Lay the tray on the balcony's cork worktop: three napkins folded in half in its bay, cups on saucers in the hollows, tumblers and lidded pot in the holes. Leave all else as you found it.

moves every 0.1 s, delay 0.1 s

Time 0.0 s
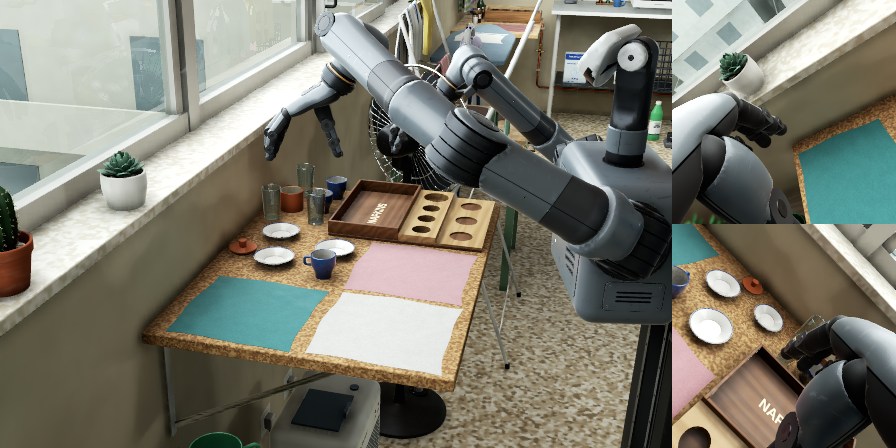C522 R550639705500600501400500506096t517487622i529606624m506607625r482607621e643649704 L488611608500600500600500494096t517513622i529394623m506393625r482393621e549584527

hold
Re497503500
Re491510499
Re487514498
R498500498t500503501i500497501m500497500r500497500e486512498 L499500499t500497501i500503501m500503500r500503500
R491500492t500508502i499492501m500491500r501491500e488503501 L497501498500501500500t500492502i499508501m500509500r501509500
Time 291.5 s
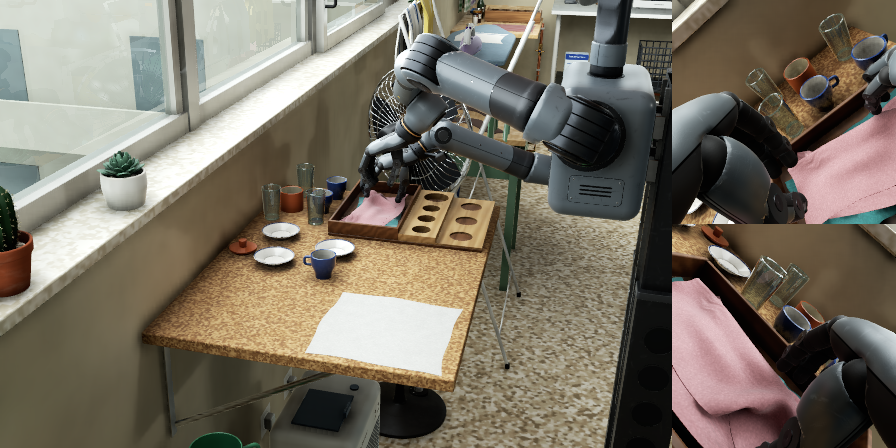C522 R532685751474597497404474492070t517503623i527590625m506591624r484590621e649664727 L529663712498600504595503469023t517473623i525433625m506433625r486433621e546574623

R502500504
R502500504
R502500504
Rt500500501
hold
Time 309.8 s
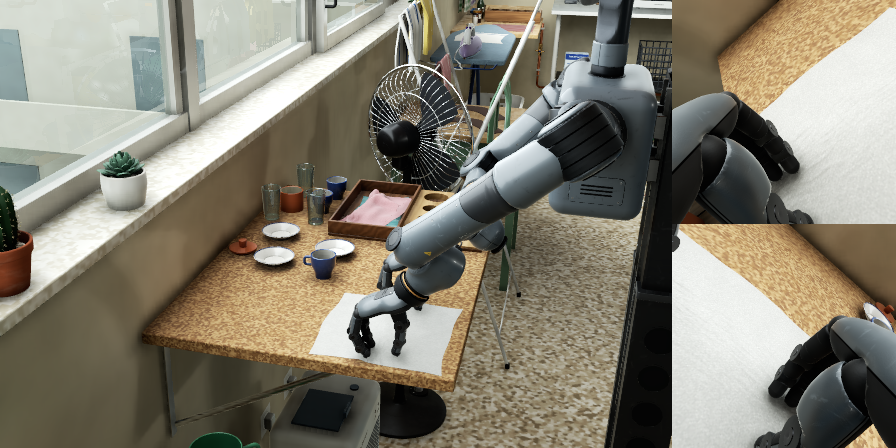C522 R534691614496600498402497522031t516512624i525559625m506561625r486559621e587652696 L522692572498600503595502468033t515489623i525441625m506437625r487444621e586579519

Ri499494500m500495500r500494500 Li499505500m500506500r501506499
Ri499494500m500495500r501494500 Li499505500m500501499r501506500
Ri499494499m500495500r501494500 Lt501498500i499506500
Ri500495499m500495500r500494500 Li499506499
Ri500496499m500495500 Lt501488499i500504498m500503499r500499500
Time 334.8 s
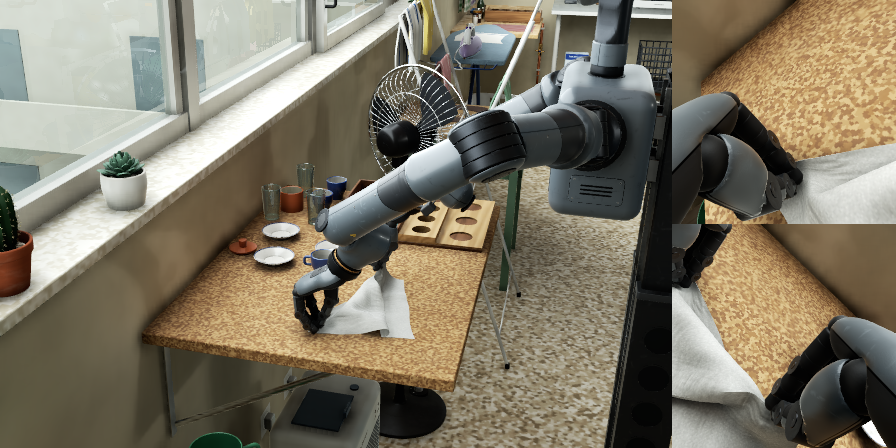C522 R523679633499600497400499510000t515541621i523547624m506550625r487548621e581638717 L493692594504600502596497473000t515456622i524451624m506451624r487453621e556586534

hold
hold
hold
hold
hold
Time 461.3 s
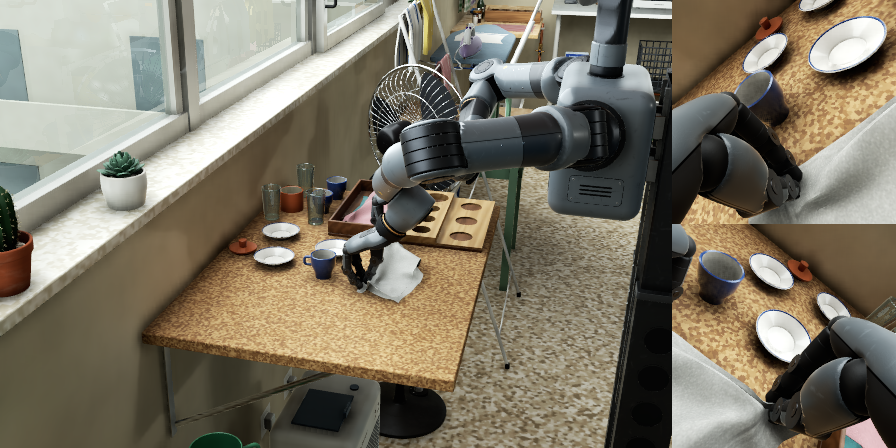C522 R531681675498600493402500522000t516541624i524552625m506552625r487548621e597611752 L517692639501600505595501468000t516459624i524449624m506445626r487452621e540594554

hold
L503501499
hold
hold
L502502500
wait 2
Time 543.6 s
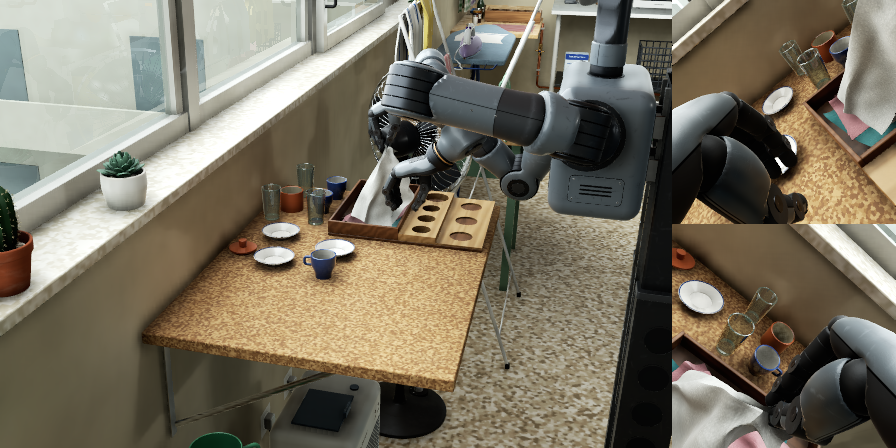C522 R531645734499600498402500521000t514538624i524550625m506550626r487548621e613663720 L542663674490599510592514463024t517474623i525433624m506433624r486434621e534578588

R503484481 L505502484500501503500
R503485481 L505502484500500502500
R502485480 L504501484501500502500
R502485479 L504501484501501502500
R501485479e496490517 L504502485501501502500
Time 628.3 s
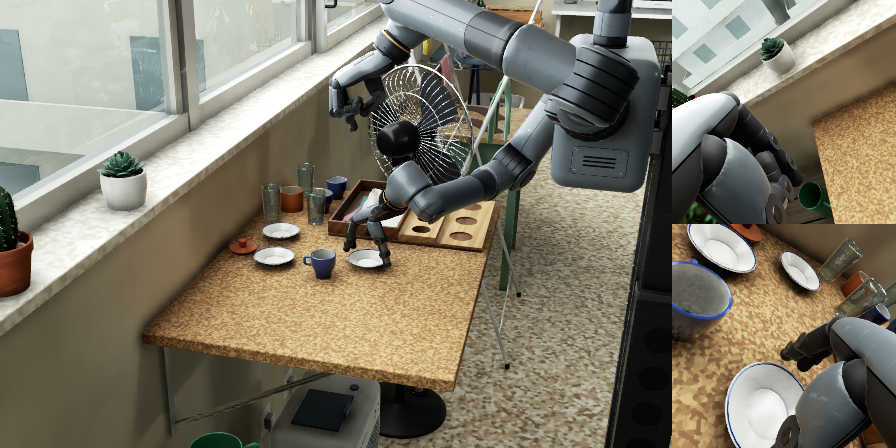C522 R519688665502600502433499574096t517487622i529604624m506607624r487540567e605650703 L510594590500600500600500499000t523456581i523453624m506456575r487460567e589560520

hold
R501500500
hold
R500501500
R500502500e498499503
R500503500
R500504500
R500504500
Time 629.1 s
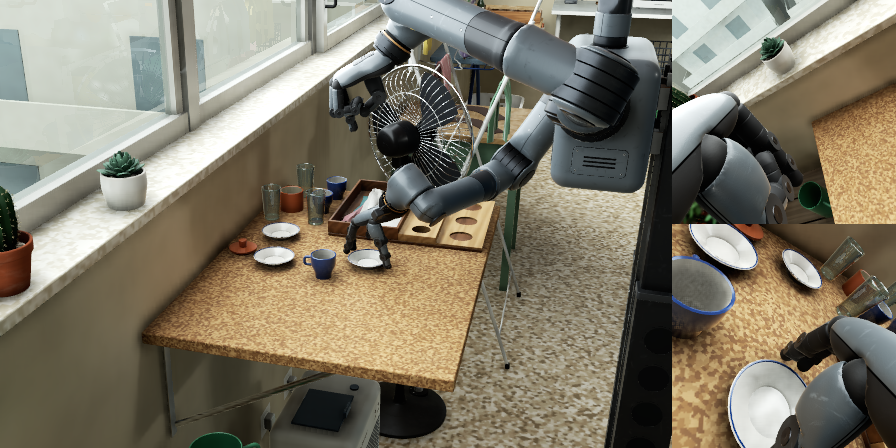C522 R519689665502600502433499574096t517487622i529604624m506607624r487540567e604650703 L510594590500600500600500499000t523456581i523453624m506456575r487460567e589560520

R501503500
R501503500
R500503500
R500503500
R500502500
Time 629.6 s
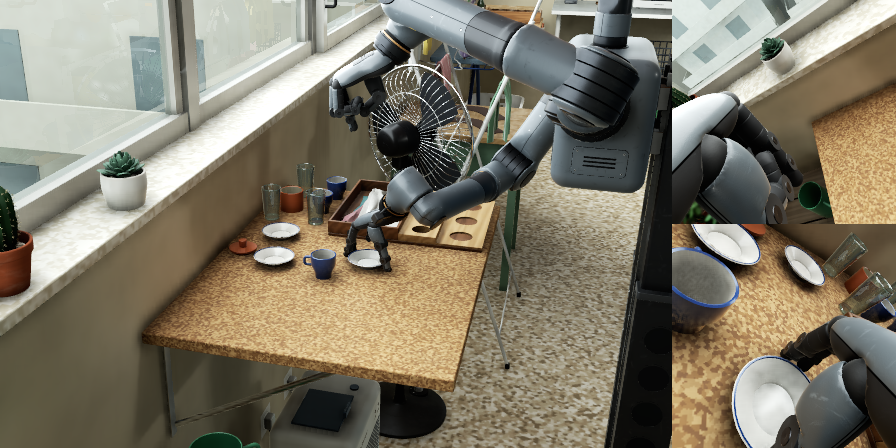C522 R519691665502600502433499574096t517487622i529604624m506607624r487540567e605650703 L510594590500600500600500499000t523456581i523453624m506456575r487460567e589560520

R500502500
R500502500
R500500500
hold
hold
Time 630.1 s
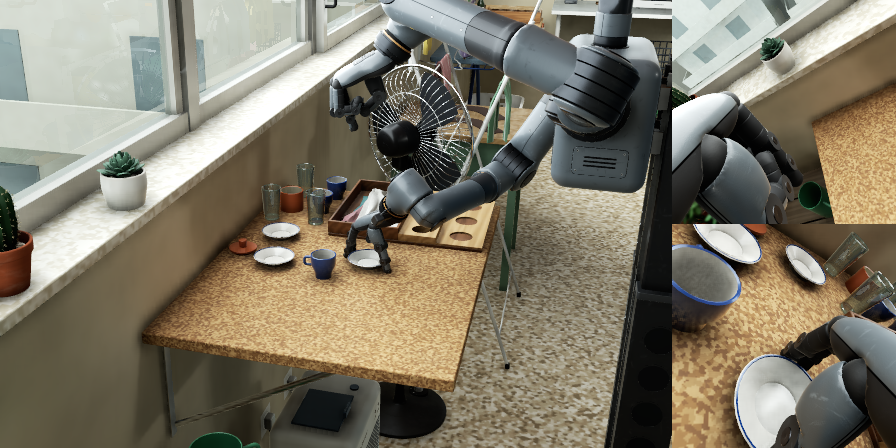C522 R519692665501600503433499574096t517487622i529604624m506607624r487540567e605650703 L510594590500600500600500499000t523456581i523453624m506456575r487460567e589560520

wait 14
Rm500500501
hold
hold
hold
hold
hold
Rm500500499
hold
hold
hold
hold
hold
hold
hold
hold
hold
hold
Rm500500501
hold
hold
hold
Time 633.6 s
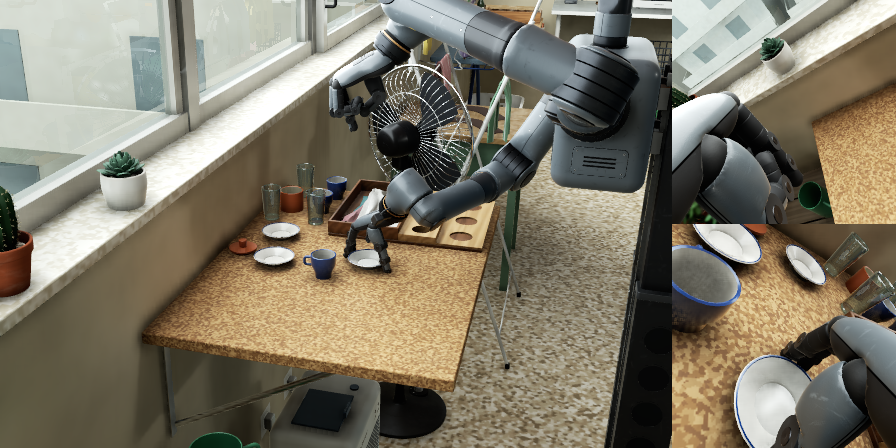C522 R519692665501600503433499574096t517487622i529604624m506607625r487540567e605650703 L510594590500600500600500499000t523456581i523453624m506456575r487460567e589560520

hold
hold
hold
hold
Rm500500499
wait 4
R501498500t500509502i500498501m500497501
R500497501t500511502i500495501m500494501
R500498501m500494500
Rt500502500i500495500
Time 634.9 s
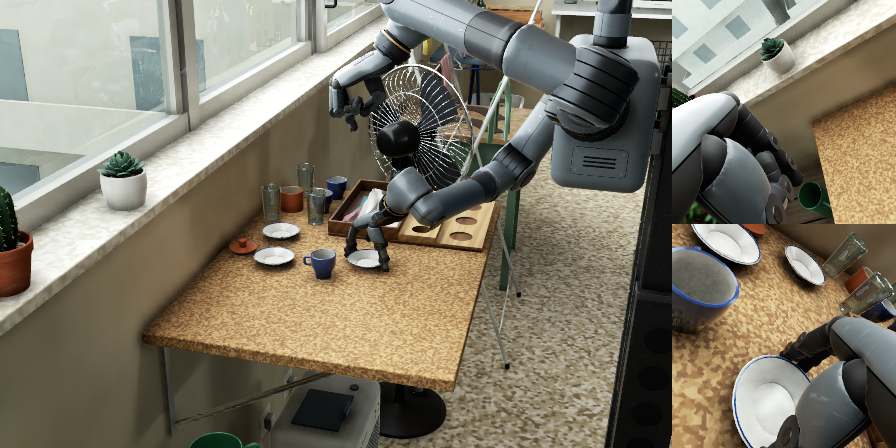C522 R519691665502600502433499574089t517496624i529601625m506602625r487540567e605650703 L510594590500600500600500499000t523456581i523453624m506456575r487460567e589560520

Rt500499500i500501500m500496500
Rm500495500
Rm500495500
Rm500495500
Rm500495500
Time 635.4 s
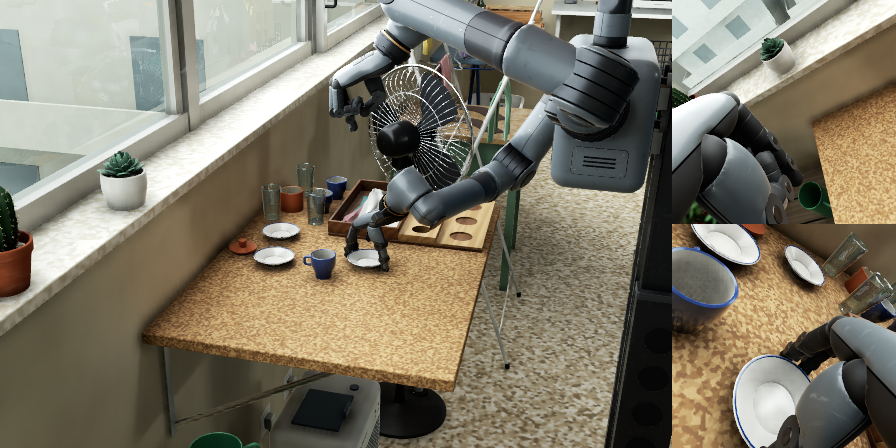C522 R519691665502600502433499574088t517494623i529602625m506595625r487540567e605650703 L510594590500600500600500499000t523456581i523453624m506456575r487460567e589560520

Rt500501500m500499500
Rt500507501i500497501m500498500r500500499
Rt500512502i500495501m500497500r500500497
Rt500515502i500493502m500494500
Rm500493500r500500497
R500499500i500493501r500500497
R500496500r500500497
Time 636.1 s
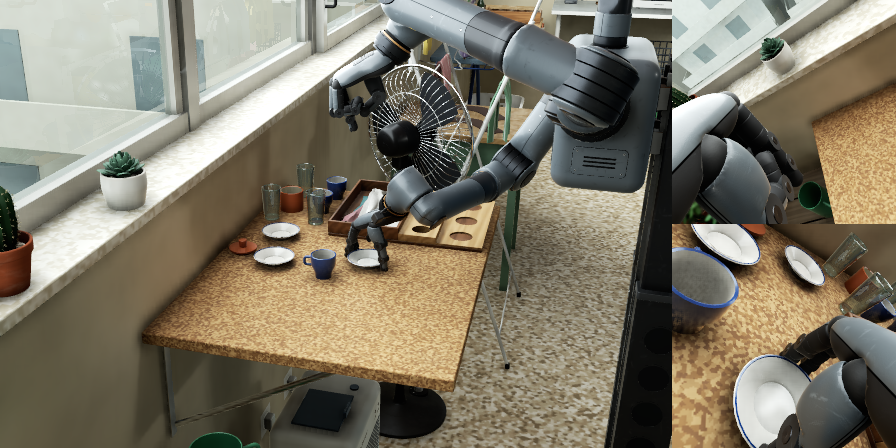C522 R519691665502600502433499574083t516498624i529601625m506594625r487540563e605650703 L510594590500600500600500499000t523456581i523453624m506456575r487460567e589560520

R501493500m500493500r500500497
R501492501r500500497
R502491501
R502491501t501512501m500498500r500501497
R501491501
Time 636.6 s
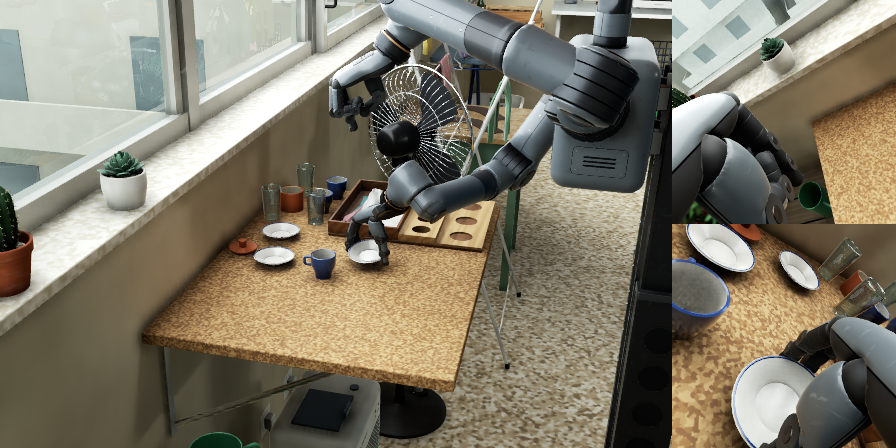C522 R520687665502600502433499574080t516499624i528600625m506591625r487541559e605650703 L510594590500600500600500499000t523456581i523453624m506456575r487460567e589560520

R501491501
R501491500i499492502r500501499
hold
R500498500
hold
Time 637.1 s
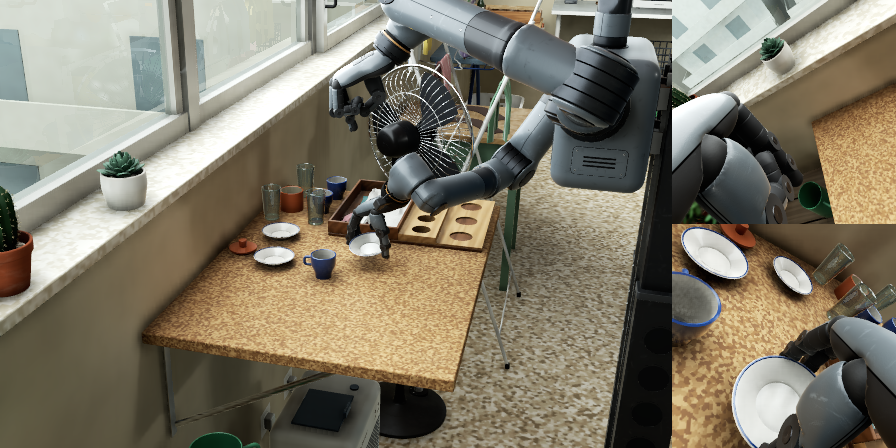C522 R520684665502600502433499574080t516499624i529601625m506591625r487542557e605650704 L510594590500600500600500499000t523456581i523453624m506456575r487460567e589560520

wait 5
Rt502511501m500497500r500501499
R504498501
R510495504500502501500
R519491509499504501500
R528487513499506501500
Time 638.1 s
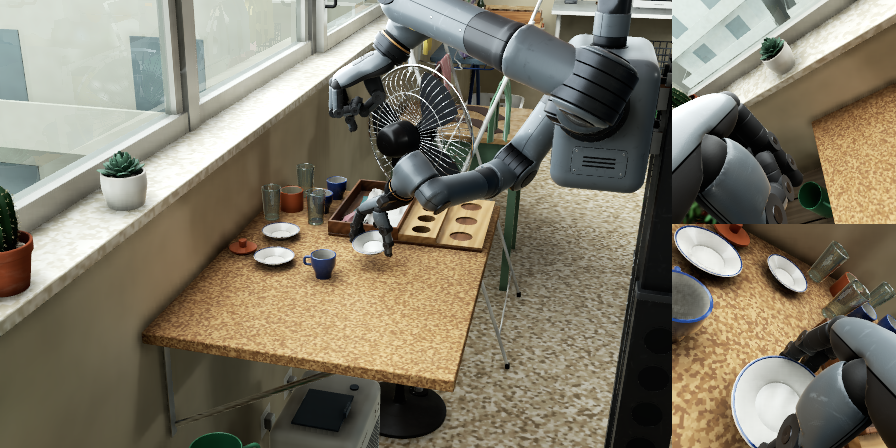C522 R524681667501600502435499576080t517499624i529601625m506591625r486543556e608651705 L510594590500600500600500499000t523456581i523453624m506456575r487460567e589560520

R534487516499507502500
R535490517499508502500e527507514
R536494518499508502500e528505514
R535498519499508501500
R535500520499508501500
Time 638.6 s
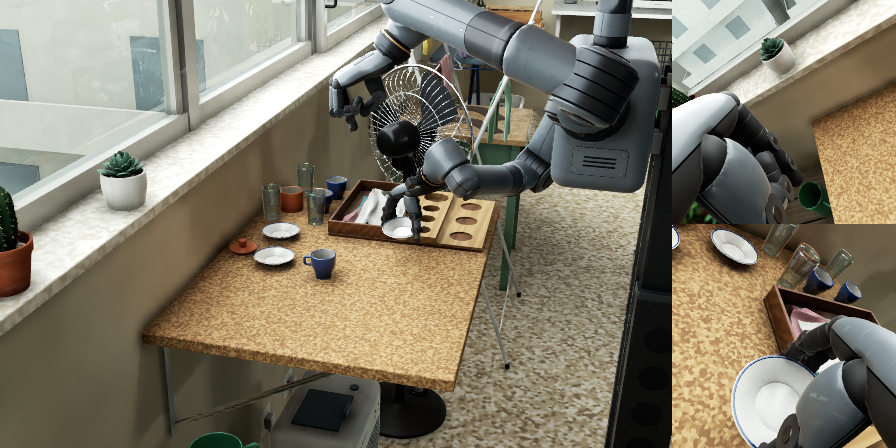C522 R543677677497600499446499584080t517499624i529601625m506591625r486543556e623655712 L510594590500600500600500499000t523456581i523453624m506456575r487460567e589560520

R536500521499508501500
R536500521499507502500
R535500520499507502500
R534500520499508501500e541499503
R534500521499508501500e548499493
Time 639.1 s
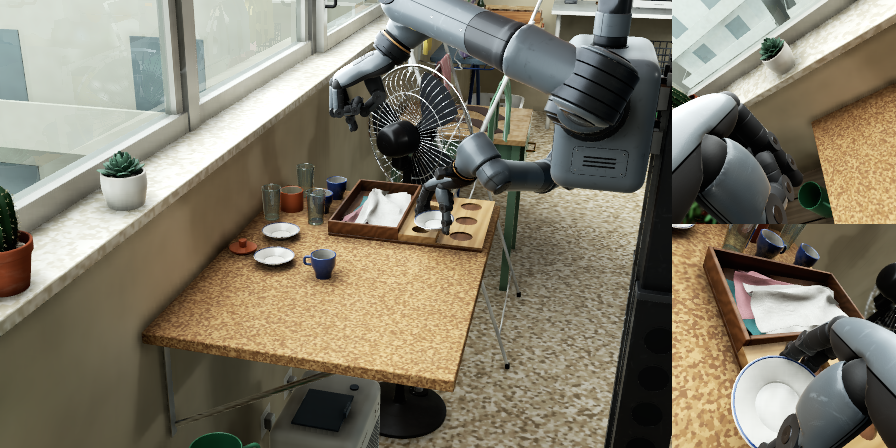C522 R562677688493600497459499591080t517499624i529601625m506591625r486543556e645655718 L510594590500600500600500499000t523456581i523453624m506456575r487460567e589560520

R532503520500507501500e551497486
R528506517500506502500e548495482
R522508513500505502500t500510501e540495481
R516508510500504501500e531495481
R510506507501503500500e519496486
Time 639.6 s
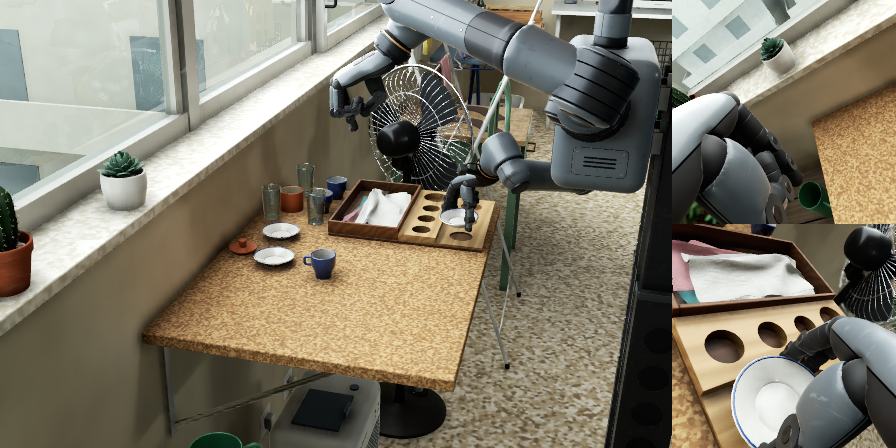C522 R575680697490599497468499595080t517499624i529601625m506591625r486543556e669653709 L510594590500600500600500499000t523456581i523453624m506456575r487460567e589560520

Re509498493
hold
hold
hold
R500504501
R499509502
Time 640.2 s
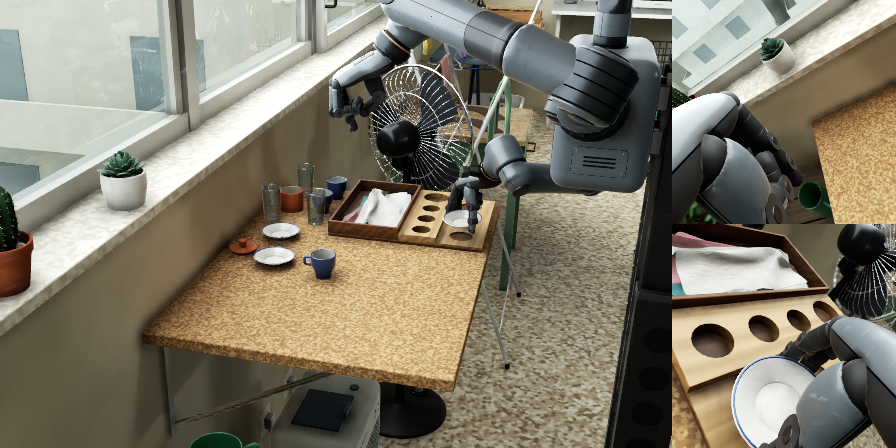C522 R576681698490599498470499595080t517499624i529601625m506591625r486543556e671652707 L510594590500600500600500499000t523456581i523453624m506456575r487460567e589560520

R498511502
R498511501
R499510500
R500508500
R500504500
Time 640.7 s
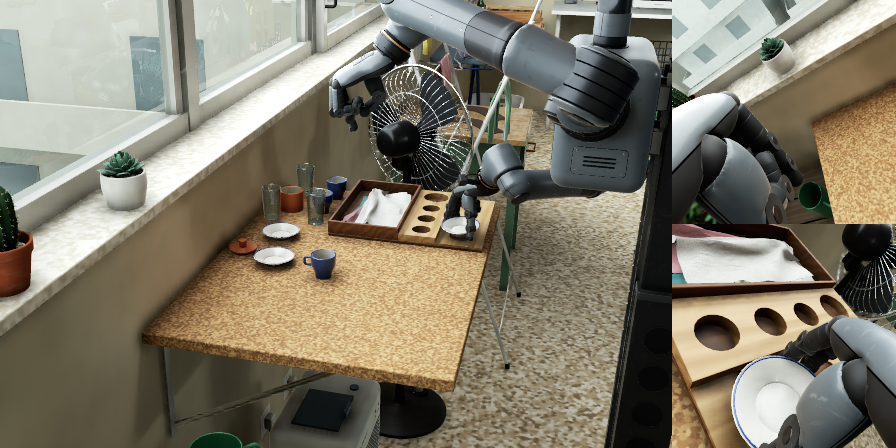C522 R576687698490599498470499595080t517499624i529601625m506591625r486543556e671652708 L510594590500600500600500499000t523456581i523453624m506456575r487460567e589560520

hold
hold
R500500499
R500501499
R500502499
R500503500
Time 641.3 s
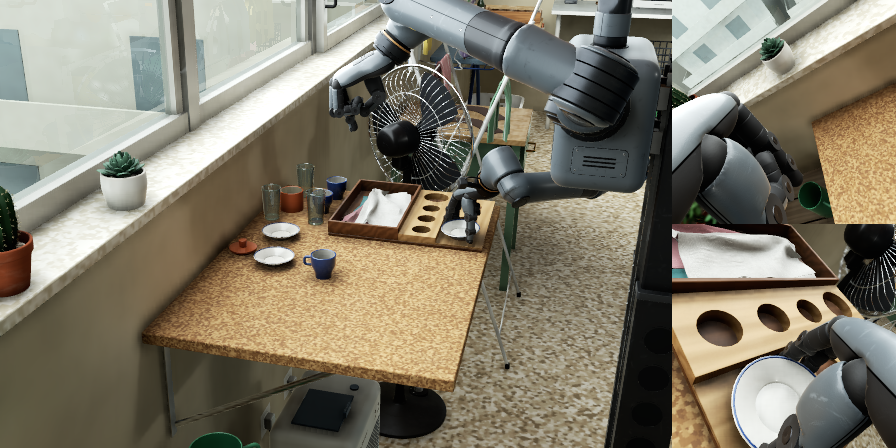C522 R576688698490599498470499595080t517499624i529601625m506591625r486543556e671652707 L510594590500600500600500499000t523456581i523453624m506456575r487460567e589560520

R500503500
R500500500
hold
hold
hold
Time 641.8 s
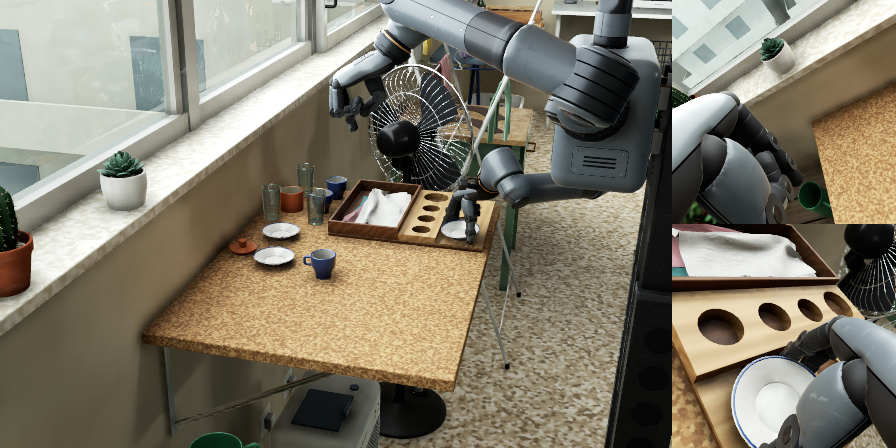C522 R576688698490599498470498595080t517499624i529601625m506591624r486543556e671652707 L510594590500600500600500499000t523456581i523453624m506456575r487460567e589560520

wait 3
R500501500
hold
hold
R500501500499500500500
hold
hold
Rt500505501i500496501m500499500
Rt500501500i500499500m500499500
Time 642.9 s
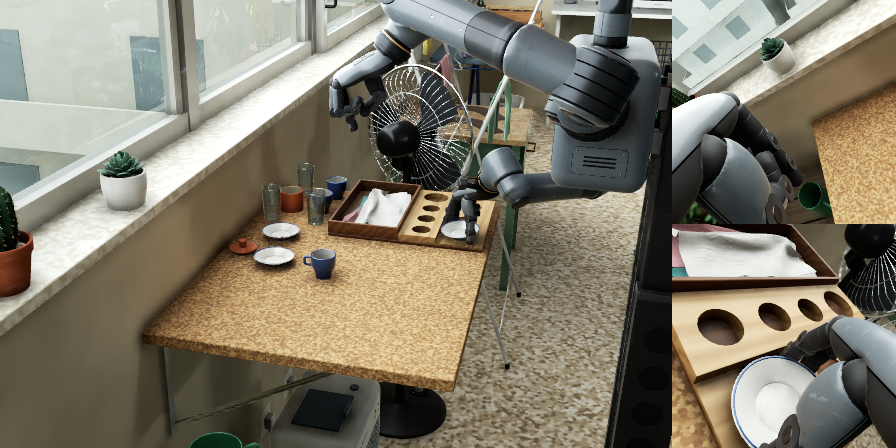C522 R575688698490599498470499595080t516499624i529601625m506591624r486543556e671652707 L510594590500600500600500499000t523456581i523453624m506456575r487460567e589560520

Rt500499500i500501500m500501500
Rt500499500i500501500m500502500
Rt500498501i500502500m500503501
Rt500498500i500502499m500504500
Rt501492498i500504499m500516500r500498504
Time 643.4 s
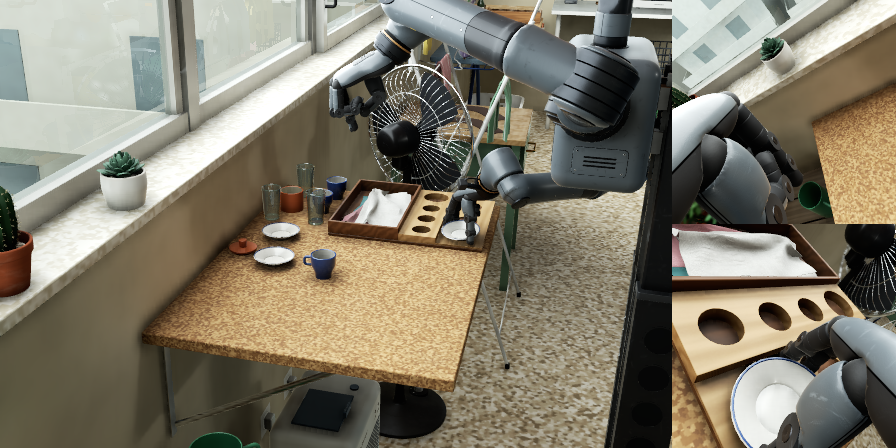C522 R576688698490599498470499595087t516495624i529604624m506592624r486543556e671652707 L510594590500600500600500499000t523456581i523453624m506456575r487460567e589560520

Rm500519499r500497506
Rm500519499r500498507
Rm500512499r500499506
Rm500504500r500500505
Rm500496501
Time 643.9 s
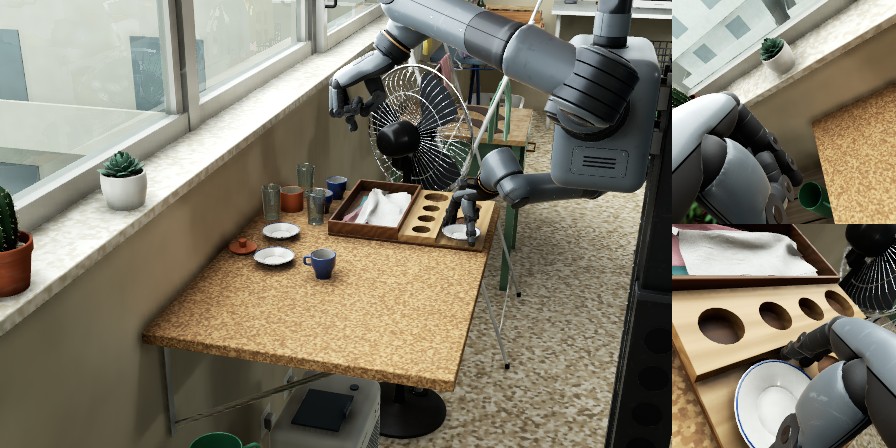C522 R575688698490599498470499595096t517488622i529605624m506614623r487540565e671652707 L510594590500600500600500499000t523456581i523453624m506456575r487460567e589560520

R500500500m500493501
Rm500494501
Rm500495501
Rm500495501
Rm500495501
Rm500495501
Ri500502499m500495501
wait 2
Ri500502499
hold
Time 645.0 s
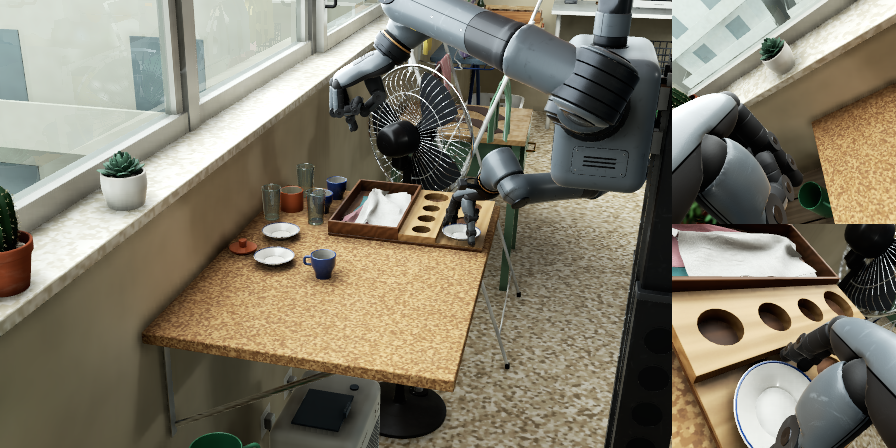C522 R575688698490599498470498595096t517488622i529602625m506606625r487540566e671652707 L510594590500600500600500499000t523456581i523453624m506456575r487460567e589560520

Rm500496501
hold
hold
hold
hold
hold
hold
hold
Rm500497501
hold
hold
hold
hold
hold
Rm500498500
hold
hold
hold
hold
hold
hold
hold
hold
hold
hold
hold
hold
Rm500498501
hold
hold
hold
hold
hold
hold
hold
hold
hold
hold
hold
hold
Rm500499500
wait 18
Rm500498501
hold
hold
hold
hold
hold
hold
hold
hold
hold
Rm500499500
hold
hold
hold
hold
hold
hold
hold
hold
hold
R500496500
R500490500
R499483500500499499500
R498479500500498498500m500501500e494504492
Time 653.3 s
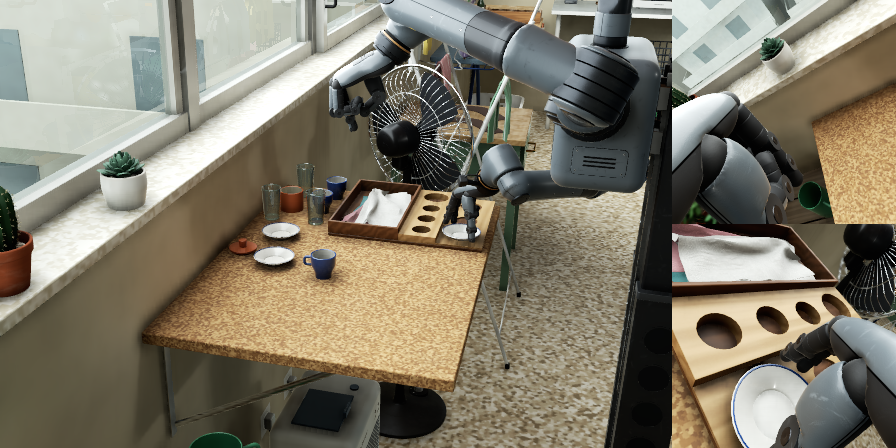C522 R575684698490599498469499595096t517488622i529603624m506606625r487540566e671652707 L510594590500600500600500499000t523456581i523453624m506456575r487460567e589560520

R497480499500498497500e494506483
R496482498501498497500e493507479
R496486498501498498500e493506482
R496491498500498499500e495504487
R498496499500499499500e497502493
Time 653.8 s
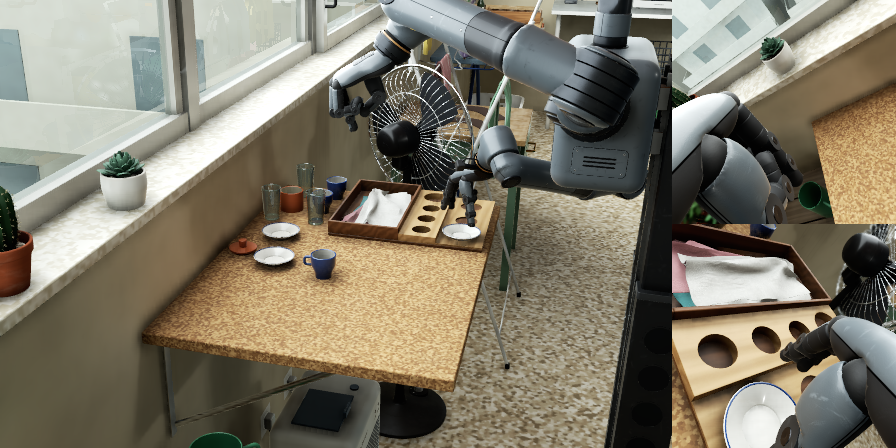C522 R574676697494600498466500594096t517488622i529604624m506607625r487540566e668655699 L510594590500600500600500499000t523456581i523453624m506456575r487460567e589560520

hold
hold
hold
hold
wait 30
R490497498500498500500t500499500e491504493
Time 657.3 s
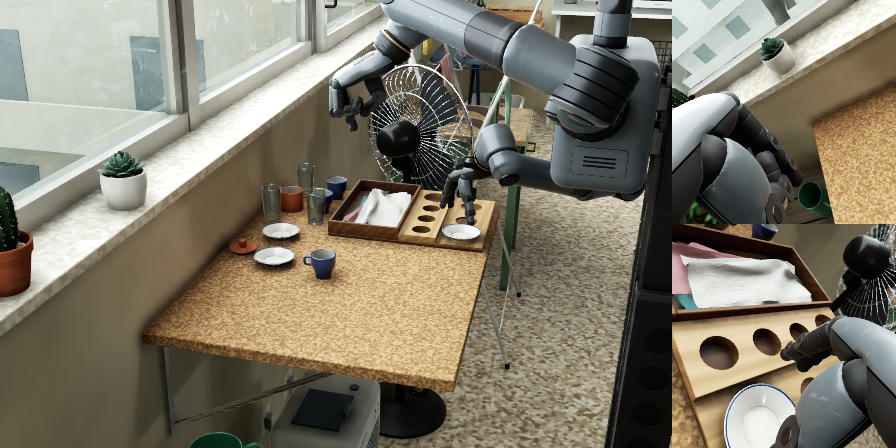C522 R574675697495600498465500594096t517488622i529604624m506607625r487540566e667655698 L510594590500600500600500499000t523456581i523453624m506456575r487460567e589560520

R478494495501495500500e479507491
R466492492501492499500e464510495
R457491491501491499500e455510499
R452491491501490499500e451507500
R453492493501489500500e454504501
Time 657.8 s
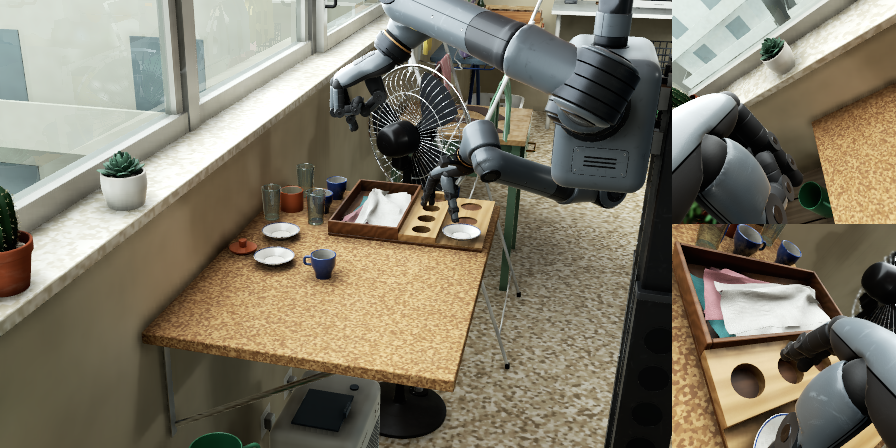C522 R558672693496600499454499589096t517487622i529604624m506607625r487540566e647660695 L510594590500600500600500499000t523456581i523453624m506456575r487460567e589560520

R453494495500489500500e457501502
R454495497500490500500e459498503
R454497500501490500500e462495505
R454499502501490500500e462492515
R453500504501490500500e460487529
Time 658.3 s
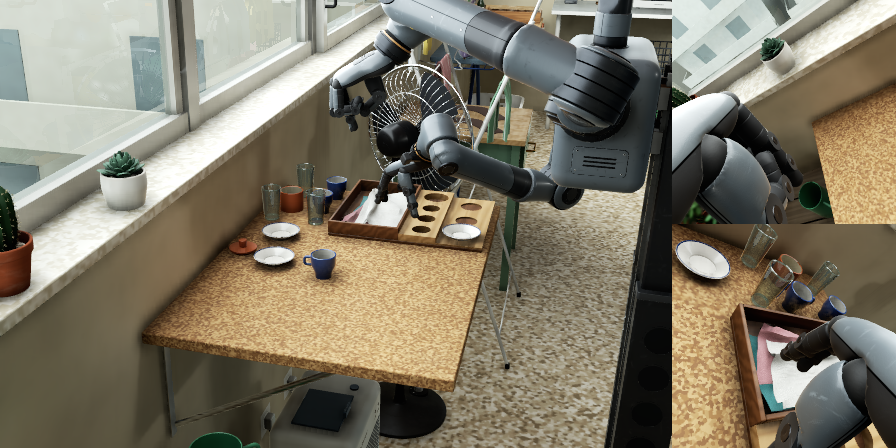C522 R532669691498600500438499578096t517487622i529604624m506607625r487540566e624658698 L510594590500600500600500499000t523456581i523453624m506456575r487460567e589560520

R453501506500490500500e459482538
R452502507500490500500e461479534
R452502508500491500500e464478523
R452502509500491500500e467479512
R453503509501490500500e470481505
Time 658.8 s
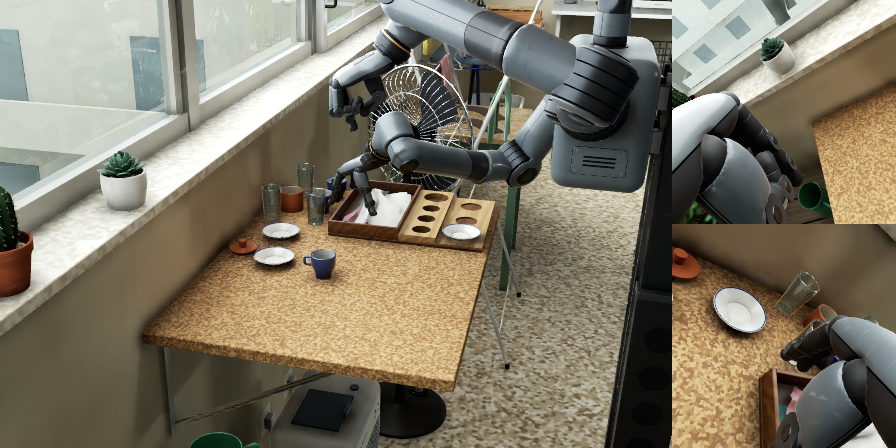C522 R508670694500600501426499567096t517487622i529604624m506607625r487540566e606649710 L510594590500600500600500499000t523456581i523453624m506456575r487460567e589560520

R454504509501490501500e472481502
R455505511500491501500e473480500
R457508513500491501500e473479498
R459511513500492501500e475478497
R464516512500493501500e476476500
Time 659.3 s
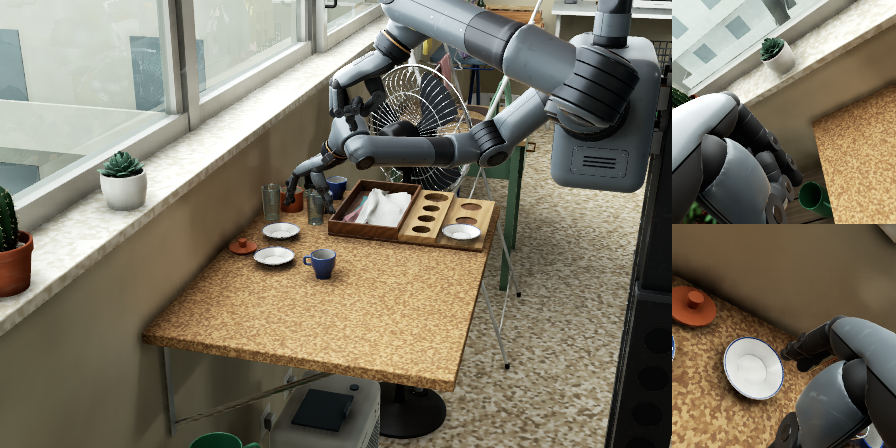C522 R481673699501600502414500551096t517487622i529604624m506607625r487540566e587635710 L510594590500600500600500499000t523456581i523453624m506456575r487460567e589560520

R470518511501494501500e480478499
R478516511501495501500
R485512508500497501500
R493507505
hold
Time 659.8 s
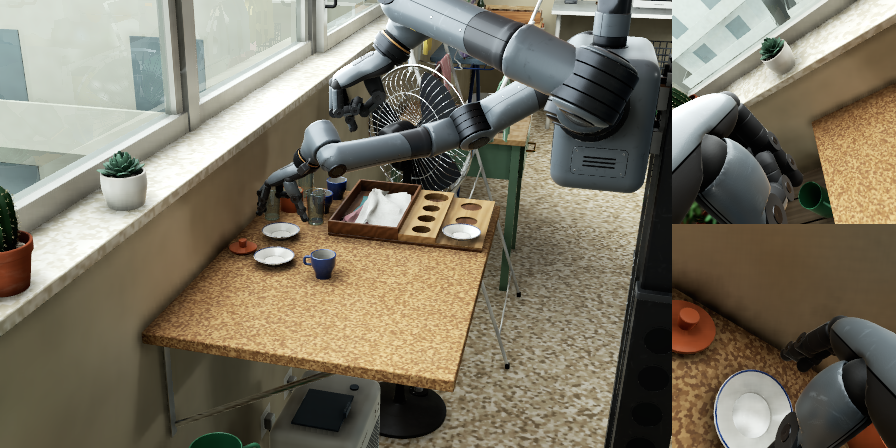C522 R468680703501600503410499543096t517487622i529605624m506607625r487540566e579627707 L510594590500600500600500499000t523456581i523453624m506456575r487460567e589560520

hold
hold
R500507500
R499512500
R499514500500499500500
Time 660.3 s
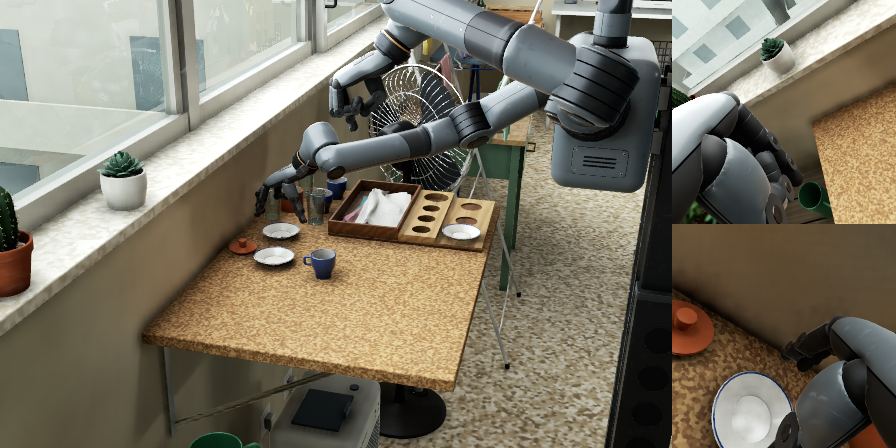C522 R468682704500600503410499543096t517487622i529604624m506607625r487540566e579627706 L510594590500600500600500499000t523456581i523453624m506456575r487460567e589560520

R500513500
R501512500
R500511500
R500509501
R500506500
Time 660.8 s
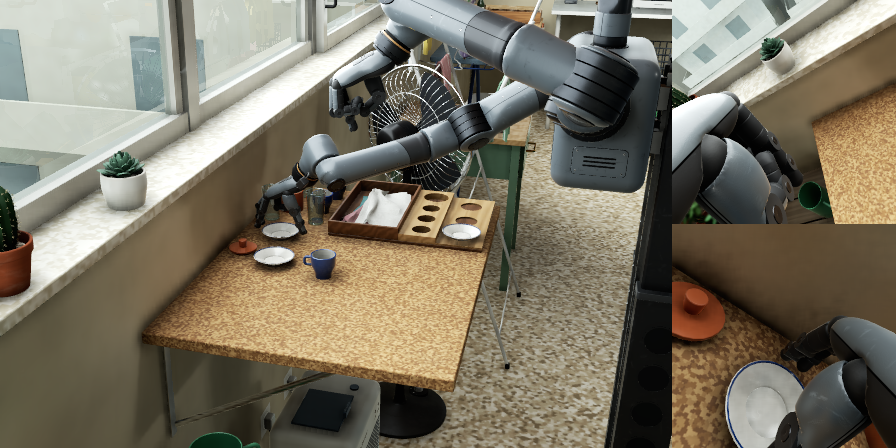C522 R468689704500600503410499543096t517487622i529604624m506607625r487540566e578627704 L510594590500600500600500499000t523456581i523453624m506456575r487460567e589560520

R500504500
R500503500
hold
hold
hold
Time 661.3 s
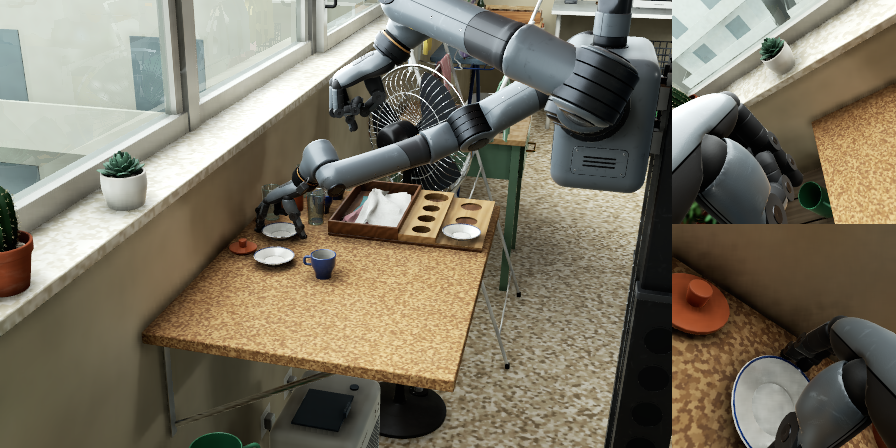C522 R468691704500600503410499543096t517487622i529604624m506607625r487540566e578627703 L510594590500600500600500499000t523456581i523453624m506456575r487460567e589560520

R500499500t500505502i500495501m500495500
R500498500
Rt500504501
Rt500503501i500504499m500496500
Rm500495500
hold
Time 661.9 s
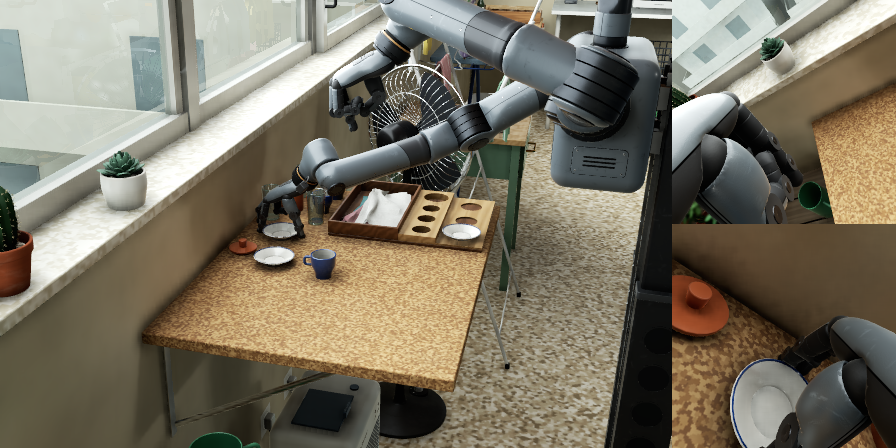C522 R468690704500600503410499543092t517492623i528600625m506599625r487540566e578627703 L510594590500600500600500499000t523456581i523453624m506456575r487460567e589560520

Rm500495500
Rt499500500m500495500
Rm500495500
Rt500502500i500499500m500500499
Rt500507502i500497501m500499500r500500499
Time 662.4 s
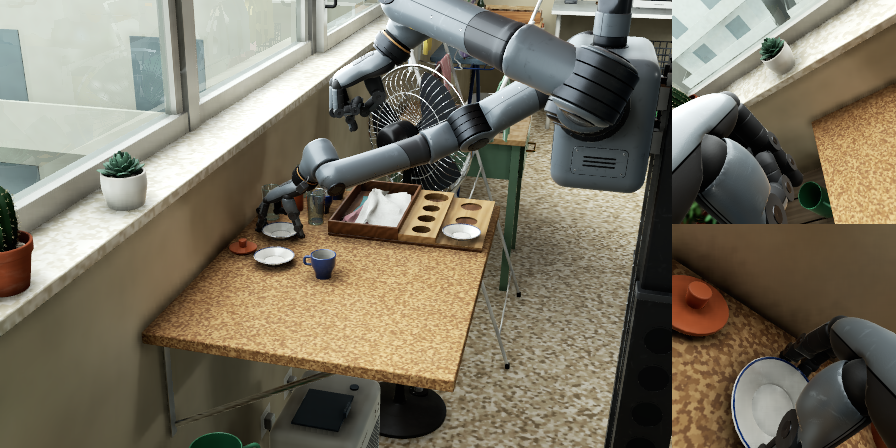C522 R468690704500600503410499543090t517492623i529602625m506594625r487540566e578627703 L510594590500600500600500499000t523456581i523453624m506456575r487460567e589560520

Rt501511502i500496501m500498500r500500497
Rt500509502
Ri500497501m500495500r500500497
Rr500500497
Ri500496501
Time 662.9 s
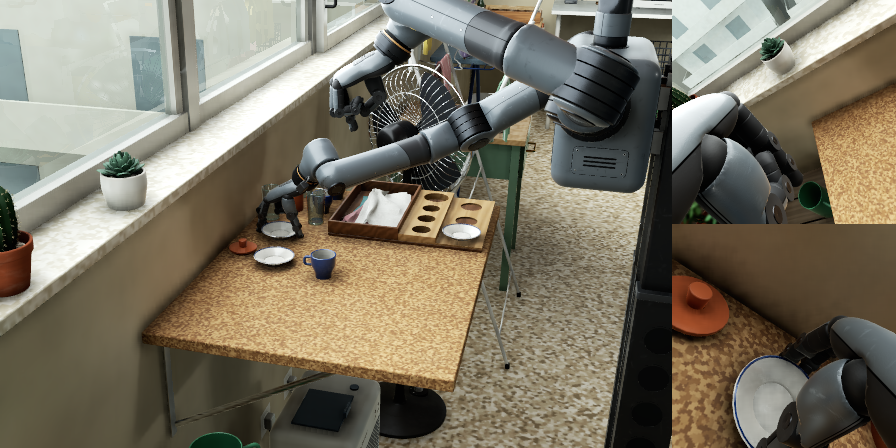C522 R468690703500600503410499543085t517496624i528600625m506595624r487540563e578627703 L510594590500600500600500499000t523456581i523453624m506456575r487460567e589560520

R500500500m500495500r500500497
R501496500r500500497
R501492500
R501491500t501507501r500501497
R502491499
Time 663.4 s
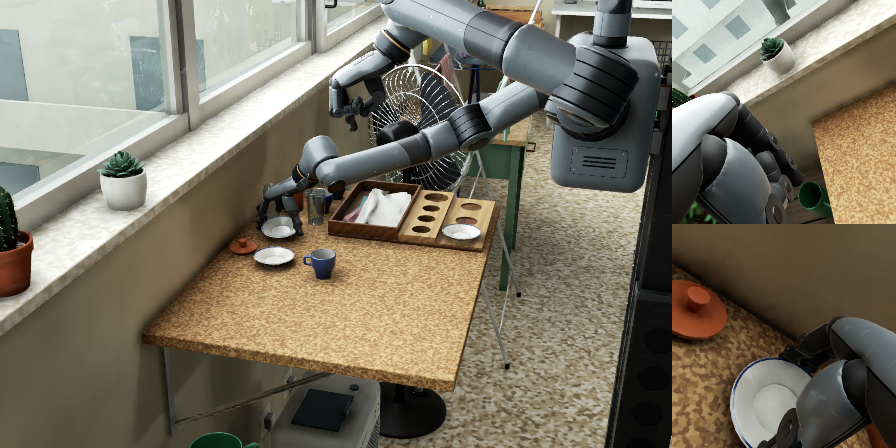C522 R468688703500600503410499543083t517496624i528600626m506592624r487541558e579628704 L510594590500600500600500499000t523456581i523453624m506456575r487460567e589560520

R502490500
R501490500t500507501i500495500r500501499
R501491499
R501491499
R501494500t500508501i500496501m500497500r500501500
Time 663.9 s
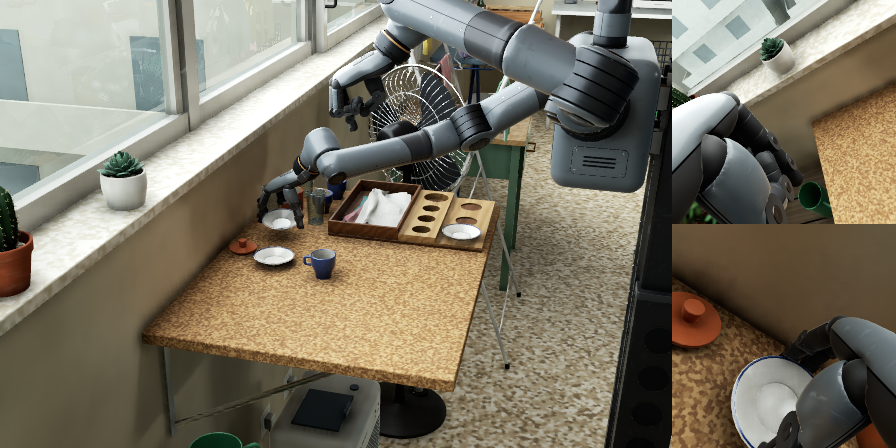C522 R469683703500600503410499543081t517497624i528598625m506592624r486542557e580628707 L510594590500600500600500499000t523456581i523453624m506456575r487460567e589560520

hold
hold
R508496497500502500500t501507501i500494501m500497500
R518492493499504500500
R529488489499505500500
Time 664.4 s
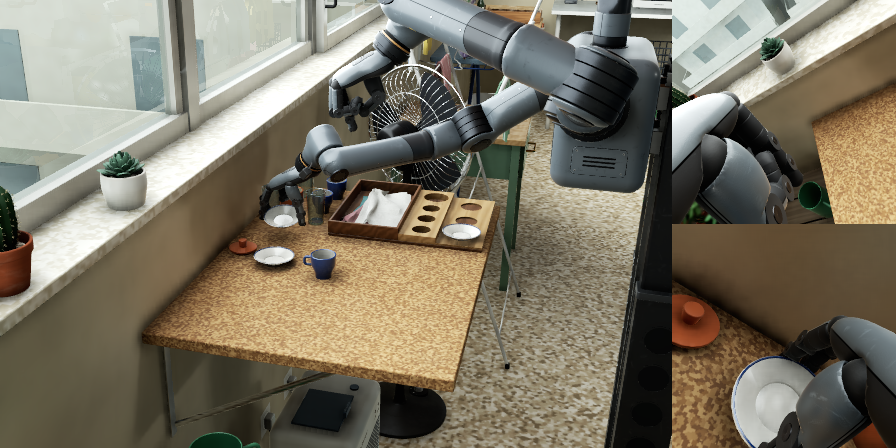C522 R472681702500600503411499545080t517498624i528598625m506591624r486543557e583631709 L510594590500600500600500499000t523456581i523453624m506456575r487460567e589560520

R536485487499507501500e525521515
R540486487498508501500
R540489488498508500500
R540493491499508499500
R541496495499509499500
